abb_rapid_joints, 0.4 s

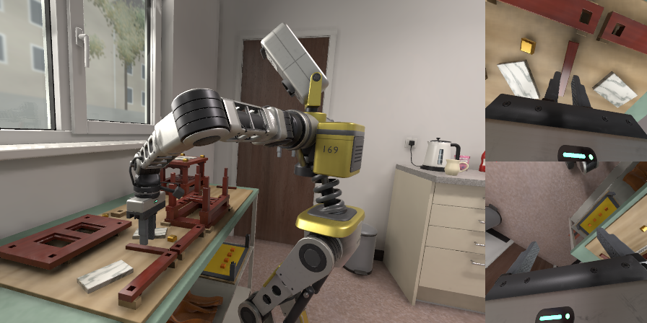R joints 101 87 -82 129 -78 104 -125, 300 -340 245, 0 0 -100, 20 98 0, 110. L joints 73 99 -98 112 83 -66 43, 283 472 51, 0 0 -100, -48 88 0, 22. Torso joints 377. Base. Camera -289 789 357, 62 -78 -13, -78 -62 5
T_ROB_R: MoveAbsJ [100.7,86.8,-82.3,129.0,-77.7,103.9,-124.8], vmax, fine, tool0;
T_ROB_R: g_MoveTo 110.0;
T_ROB_L: MoveAbsJ [73.5,99.2,-97.9,112.5,82.8,-66.4,43.1], vmax, fine, tool0;
T_ROB_L: g_MoveTo 21.8;
Set_torso [377.1];
Set_base [0.0,0.0,0.0];

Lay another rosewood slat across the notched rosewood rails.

T_ROB_L: MoveAbsJ [71.4,97.3,-99.9,110.7,81.5,-62.5,43.8], vmax, fine, tool0;
T_ROB_L: g_MoveTo 36.6;
